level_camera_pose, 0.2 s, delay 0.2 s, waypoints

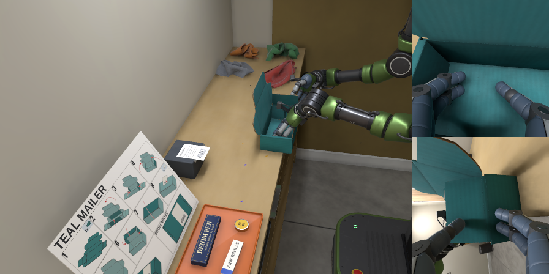R 283 728 1239, -68 30 -67, 11 94 31, 45, tips 0 -32 145, 12 30 147, -12 31 147. L 193 791 1091, -60 79 9, 29 11 95, 44, tips 0 31 145, 12 -30 146, -12 -30 147. Base. Camera 1674, -6 58 82, 100 10 0
R571682560432530433511594531045t500500500i500500500m500500500 L548698523440579509529511595044t500500500i500500500m500500500 B500500500

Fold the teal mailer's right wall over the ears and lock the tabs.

R568684558436537432493585552045 L548700523441580508529512595055t500511501
